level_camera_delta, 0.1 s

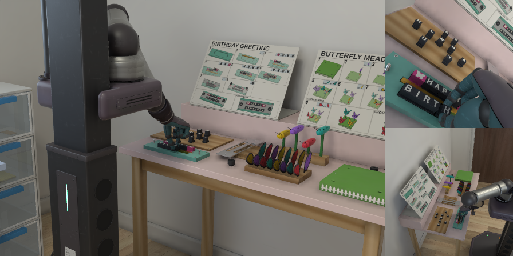R -53 556 1752, 5 99 10, 61 -11 78, 2, tips 15 35 124, 16 59 126, 6 45 63, -10 43 56, -22 42 51. Base. Camera 589, 0 27 96, 100 -2 0

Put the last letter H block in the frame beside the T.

R499504502494500505498t501511497i502488496m500500501r500500500l501499501 B500500500
